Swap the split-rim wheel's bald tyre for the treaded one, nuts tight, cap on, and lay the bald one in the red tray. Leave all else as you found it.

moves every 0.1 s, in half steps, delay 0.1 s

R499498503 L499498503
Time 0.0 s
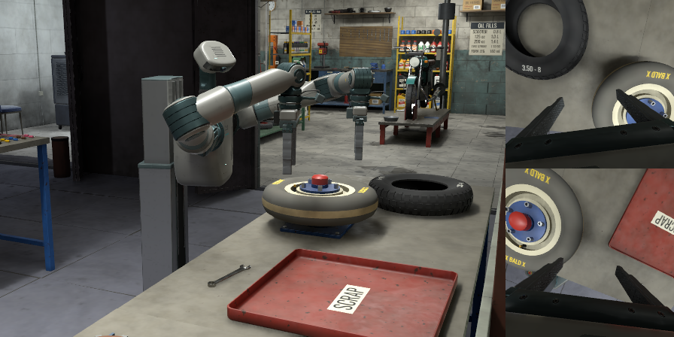C511 R526585683500600500486500401128e456543642 L592592776500600500486500401128e573538858

B500498499
B499492497
B499484495
B498475493
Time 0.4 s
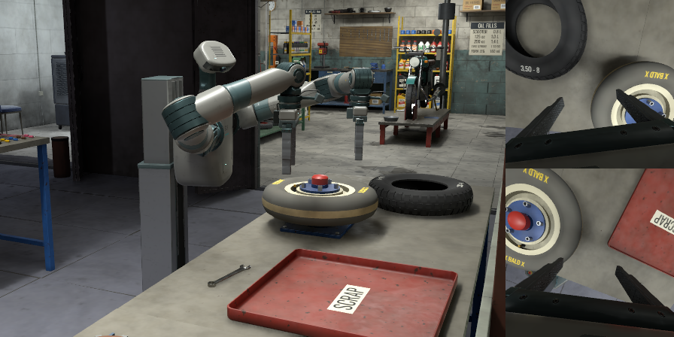C511 R525585681500600500485500401128e455543641 L591592774500600500485500401128e573538856

L495498496 B498467490
B497460487
B497454485
B496449484
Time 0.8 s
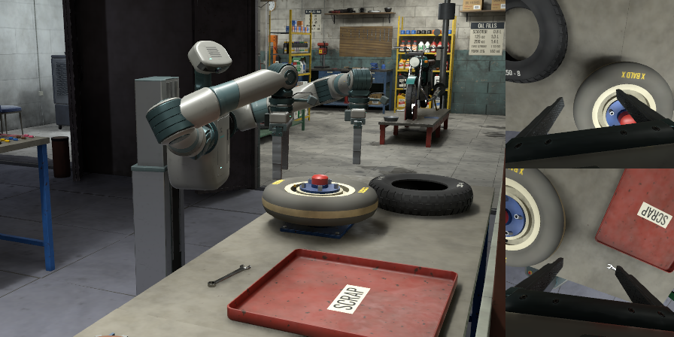C511 R518585663500600500482500402128e448543627 L587592754500600500482500402128e572538839

B496444482
B495439480
B495435479
B494433479
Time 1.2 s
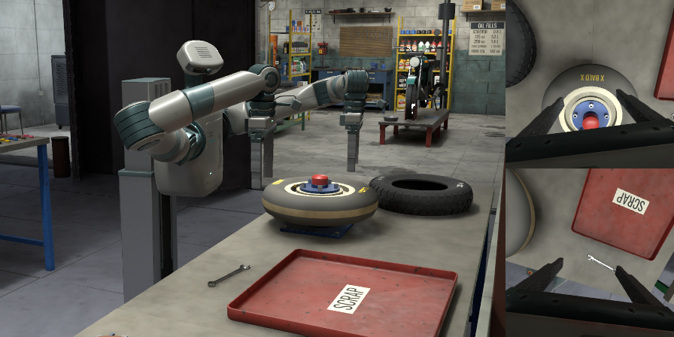C511 R506585640500600500477500403128e433543605 L579592727500600500477500403128e568538810

B494432479
R497496504 B494432478
B495432478
B495434479
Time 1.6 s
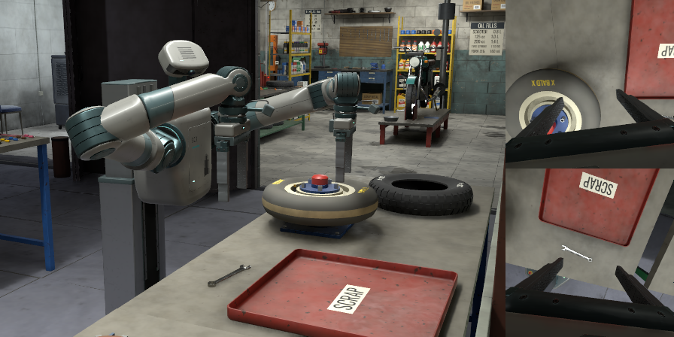C511 R486585604500600500470500404128e413543578 L565592685500600500470500405128e561538774

B495436480
B495440480
B496445482
B496450484
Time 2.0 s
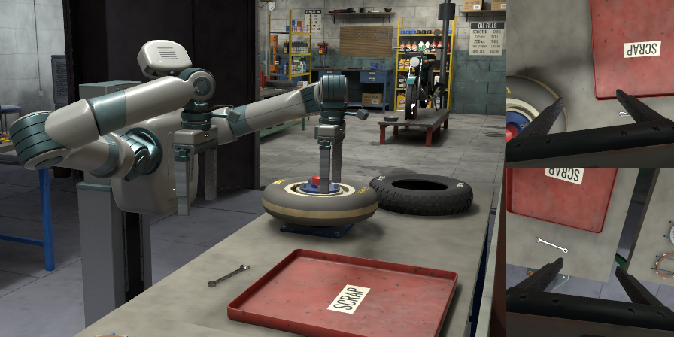C511 R469585578500600500465500406128e393543553 L553592656500600500465500406128e552538740

B497456486
B497463488
B498470490
B498477493
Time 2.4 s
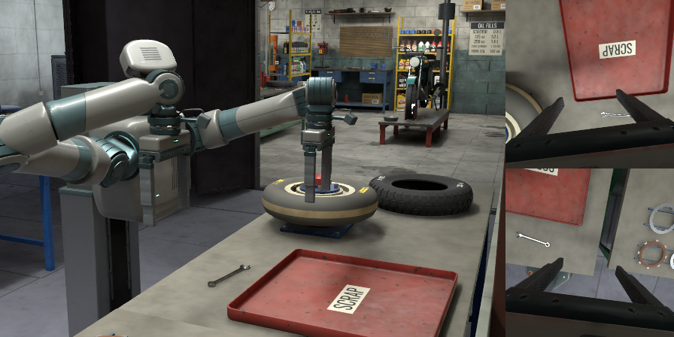C511 R455585559500600500461500408128e378542537 L542592633500600500461500408128e545538717

B499486495
L500498504 B499494498
hold
hold
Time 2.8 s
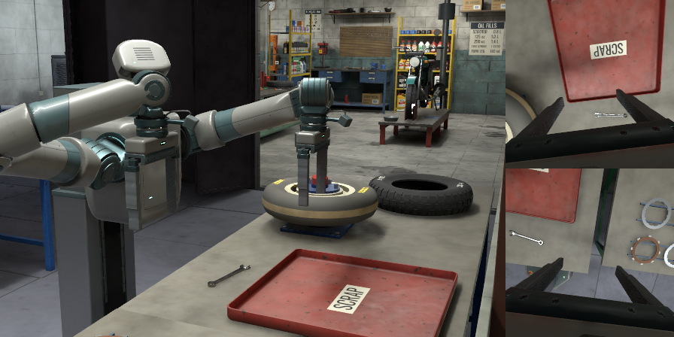C511 R450585552500600500460500408128e372542532 L538592625500600500460500408128e542538709

hold
hold
L499498521500500500460
L507498548500500500460
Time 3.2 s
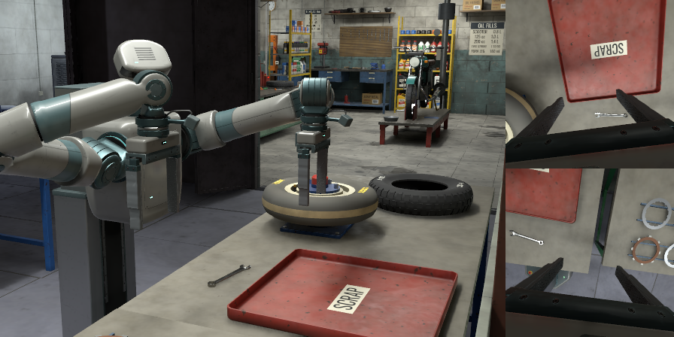C511 R450585552500600500460500408128e372543532 L538592625500600500460500408128e542538709

L512498586500500500460
L517500613500500500470
L517500630
L518500641
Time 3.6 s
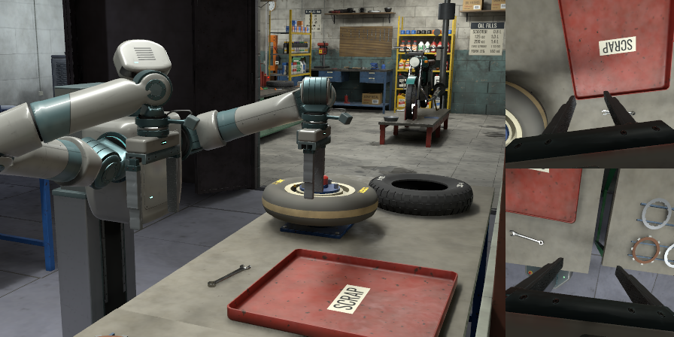C511 R450585552500600500460500408128e372543532 L540592637500600500460500408068e545538719

L518500646e515510636
L519500647e508510639
L519500647e500510641
L519500647
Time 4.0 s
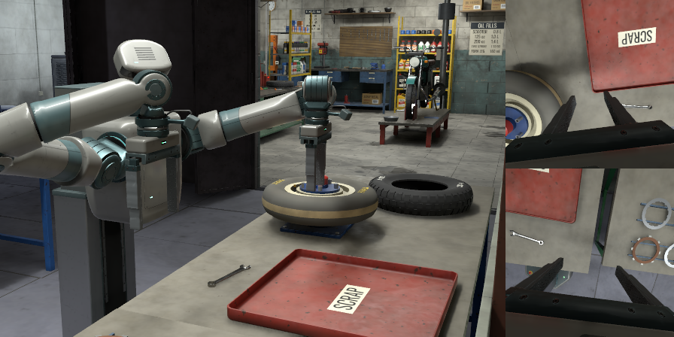C511 R450585552500600500460500408128e372543532 L543592660500600500460500408068e548540741

L519500647
L519500647
L519502647
L519502647e466526636
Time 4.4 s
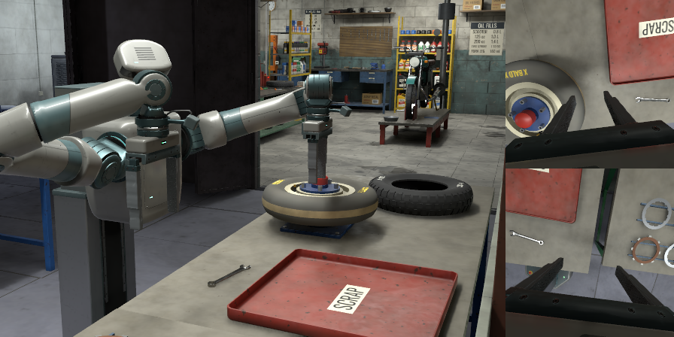C511 R450585552500600500460500408128e372543532 L546593680500600500460500408068e547542763

L520502649e458524634
L519500647e452524630
L519500647e446526624
L519502647
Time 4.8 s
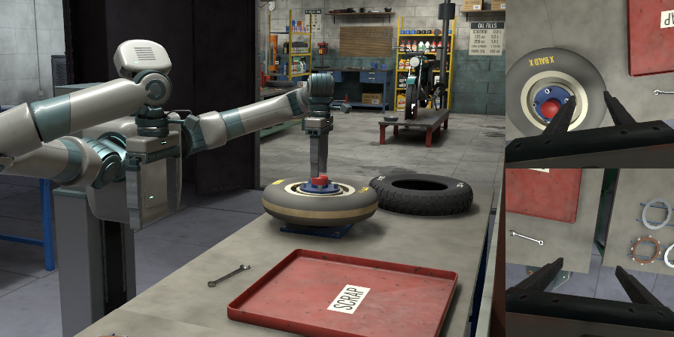C511 R450585552500600500460500408128e372543532 L550593706500600500460500408068e540546785

L518502641
L515502631
L512500608
L509500580
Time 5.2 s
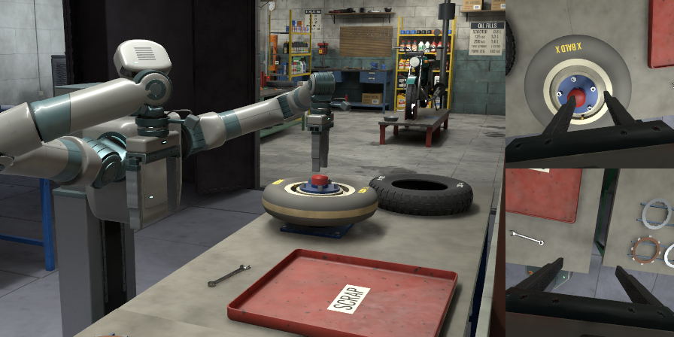C511 R450585553500600500460500408128e372543532 L553594727500600500460500408068e531551803

L504498547
hold
L500498509
hold
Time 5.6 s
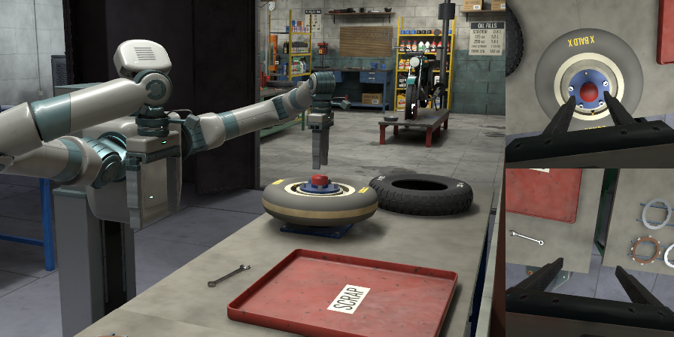C511 R450585553500600500460500408128e372543532 L554594735500600500460500408068e526554810

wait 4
L496498502
hold
hold
L497514504
L497532504497498499500
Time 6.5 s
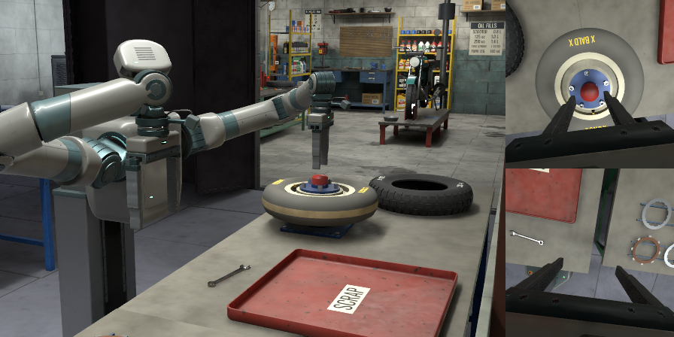C511 R450585553500600500460500408128e372543532 L554594736500600500460500408068e526554810

L497550504
L499558503e491518513
L499554503500500500500
L498544501
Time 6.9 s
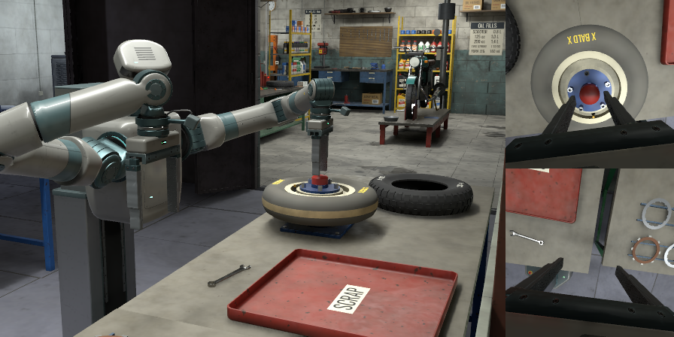C511 R450585553500600500460500408128e372543532 L554600736500600500461500408068e525557812

L498528501
hold
hold
hold
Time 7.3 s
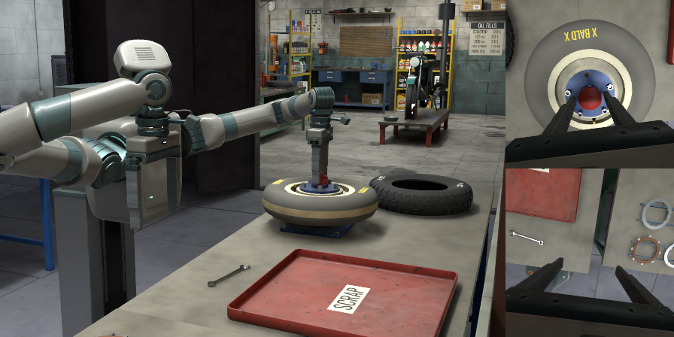C511 R450585553500600500460500408128e372543532 L554606736500600500460500408068e525558813

L498500501500500500460
L498498501500500500460
L498498501500500500460
L499498503500500500490
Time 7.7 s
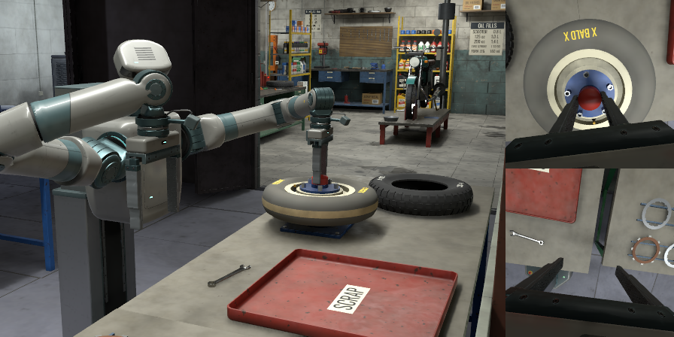C511 R450585552500600500460500408128e372543532 L554606736500600500460500408053e525558813

L499498503500500500490
L499498503500500500490
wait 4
L499488503
L499476503
L499464503
L498452501
L502448495
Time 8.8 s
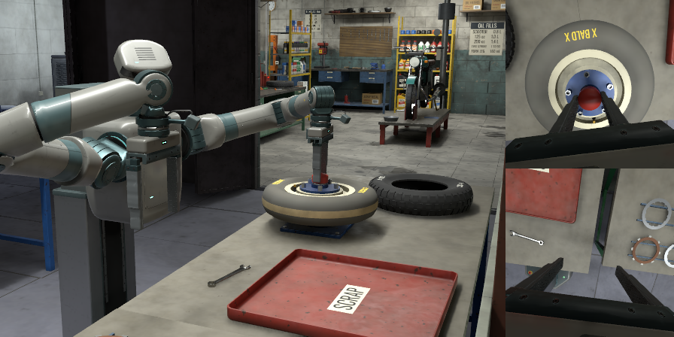C511 R450585553500600500460500408128e372543532 L554604736500600500460500408053e525557813

L506442481
L522450446
L538468411e557466417
L550488383
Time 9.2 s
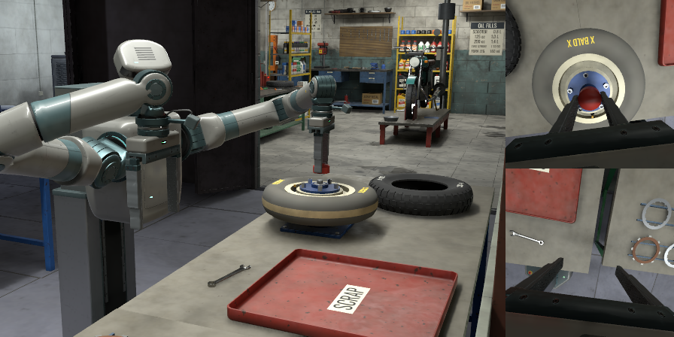C511 R450585553500600500460500408128e372543532 L555595733500600500461500408053e527554809

L556498368
L558502363
L558504363
L558504363
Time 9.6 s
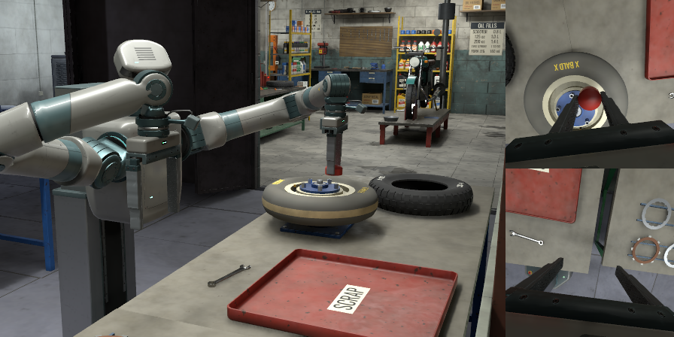C511 R450585552500600500460500408128e372543532 L564594714499600500460500408053e538550791

L559506365
L559514365e539492366
L557528370
L551550384
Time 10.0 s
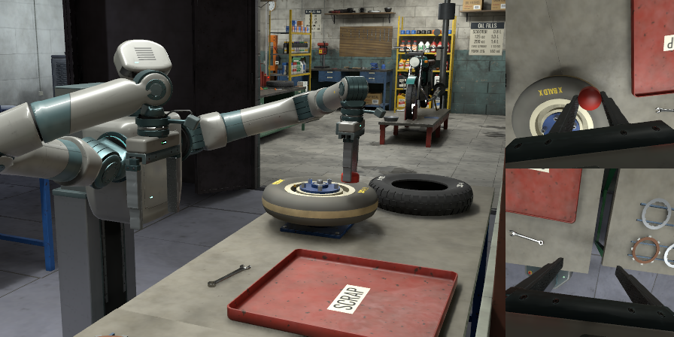C511 R450585552500600500460500408128e372543532 L573595692499600500460500408053e546548770

L543572404
L532594430
L522608455
L512616476
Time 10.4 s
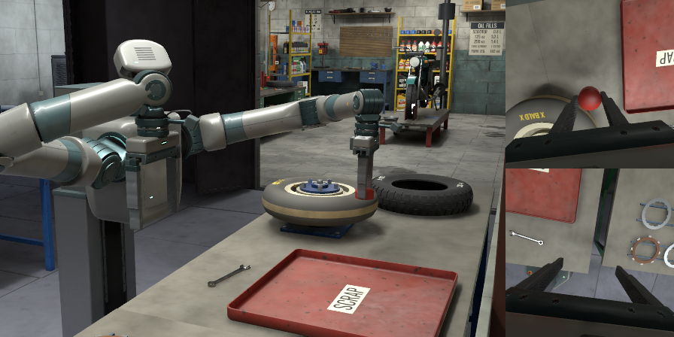C511 R450585552500600500460500408128e372543532 L580605675499600501460500408053e550551753

L506620490
L501620497
L498618501
L498608501
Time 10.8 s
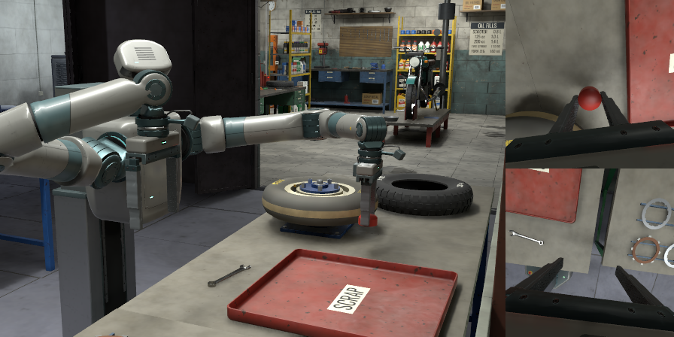C511 R450585552500600500460500408128e372543532 L582624672500600500460500408053e552561751

L499592503
L499570503e503530496
L499550503e500520500
L499530503e500514496
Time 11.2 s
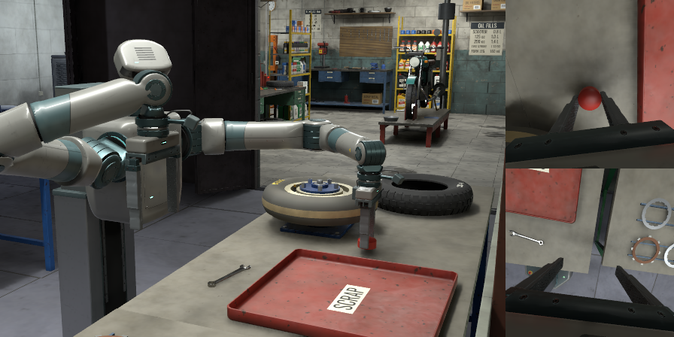C511 R450585552500600500460500408128e372543532 L582640672500600500460500408053e552570751

hold
hold
hold
hold
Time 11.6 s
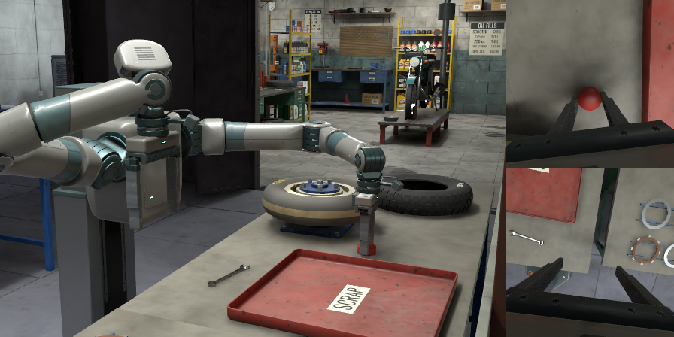C511 R450585552500600500460500408128e372543532 L582643672500600500460500408053e552571751

hold
L499498503
hold
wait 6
L498498501500500500514
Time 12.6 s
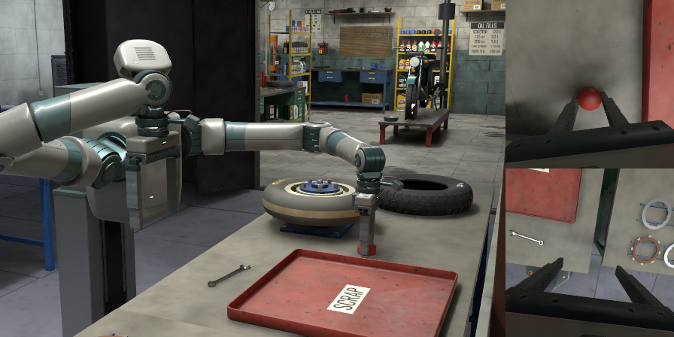C511 R450585552500600500460500408128e372543532 L582643672500600500460500408053e552571752

hold
hold
hold
L499494503
L499474503
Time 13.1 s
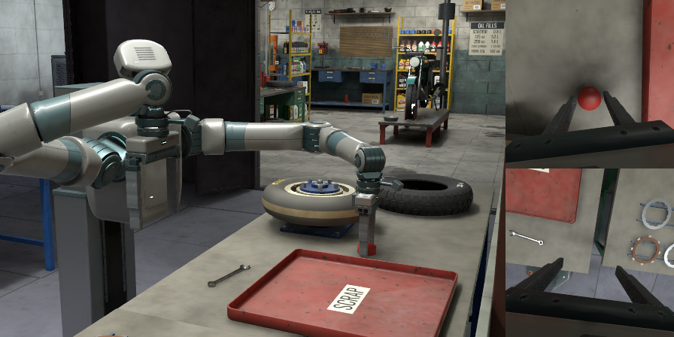C511 R450585552500600500460500408128e372543532 L582643672500600500460500408067e552571751

L499446503
L499408503
L497378504
L500358504
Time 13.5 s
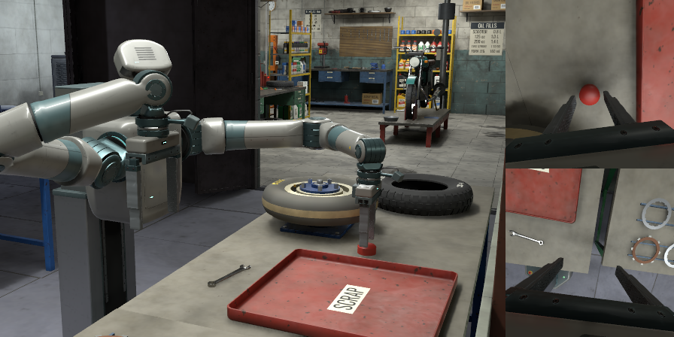C511 R450585552500600500460500408128e372543532 L582634672500600500460500408067e552568752

L496352509500500500460
L491356527500500500460
L484366553500500500476
L475392587
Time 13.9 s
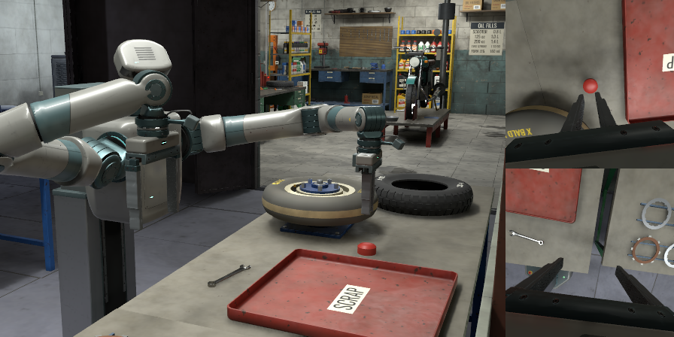C511 R450585552500600500460500408128e372543532 L582614673500600500460500408027e551557752

L469422616e476464602
L463454635
L462476645
L459490649
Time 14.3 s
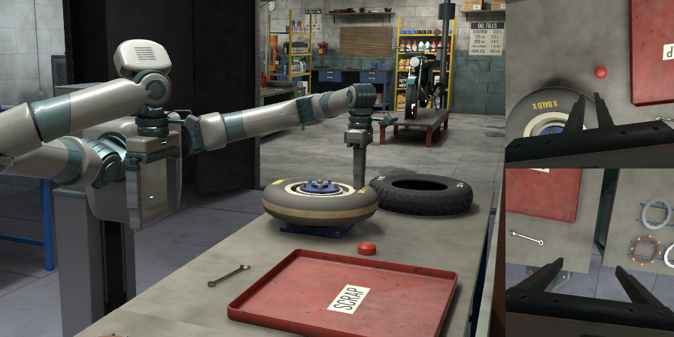C511 R450585552500600500460500408128e372543532 L577599691501600499460500408023e548550766

L459496649
L457500650
L460502646
L462512629
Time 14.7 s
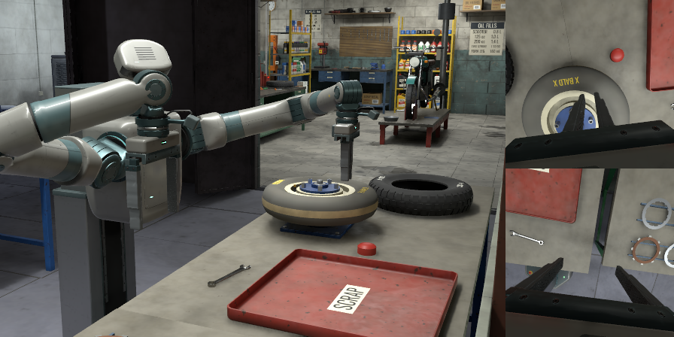C511 R450585552500600500460500408128e372543532 L571599714501600499460500408023e540552788

L470524605
L480538566e465520556
L489544535
L496544513
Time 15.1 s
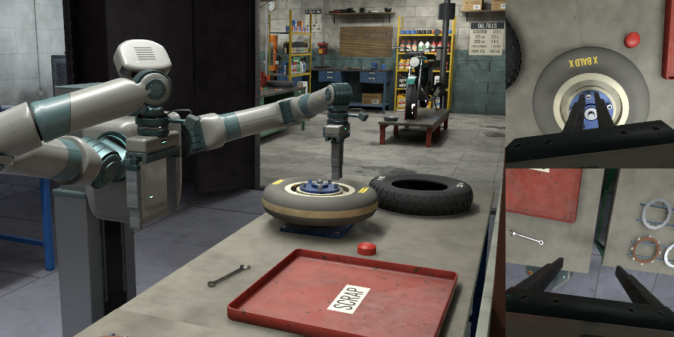C511 R450585553500600500460500408128e372543531 L567603730500600499460500408023e532556804

L497538504
L498526501
hold
hold
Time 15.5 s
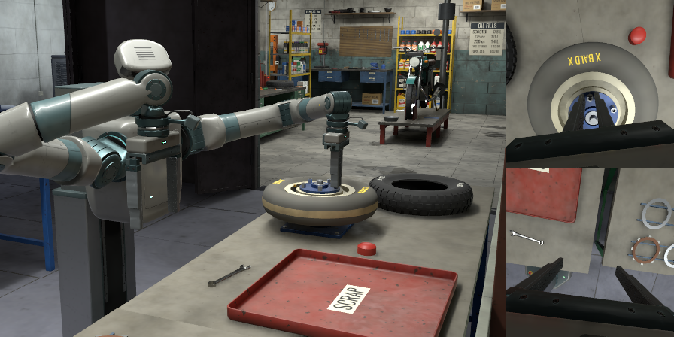C511 R450585552500600500460500408128e372543531 L567609730500600500460500408023e531558806

hold
hold
L498500501500500500478
L500500500500494500500
L500500500500458500500
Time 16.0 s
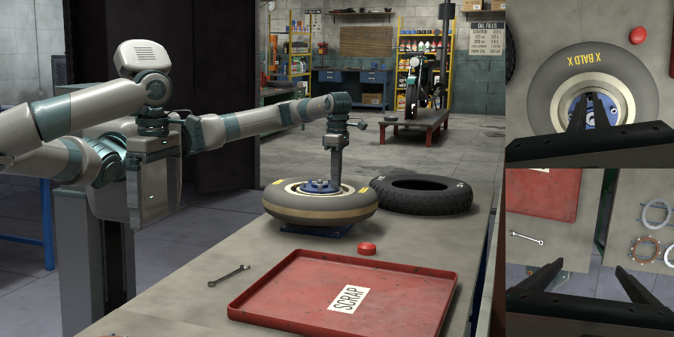C511 R450585553500600500460500408128e372543531 L567609730500600500460500408012e531559806

L501500502500416500500
L501500502500382500500e501492497
L501500502500366500500
L501500502500360500500
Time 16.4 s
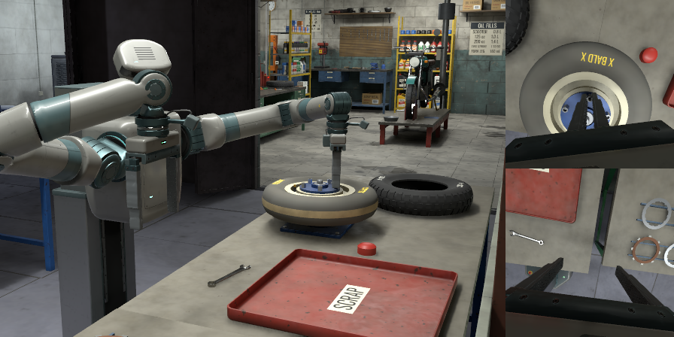C511 R450585552500600500460500408128e372543531 L567609730500600500502500400012e531558806

R499498503 L501500502500358500500
L501500502500356500500e501494497
L499500503500356500500
L500500504500356500500
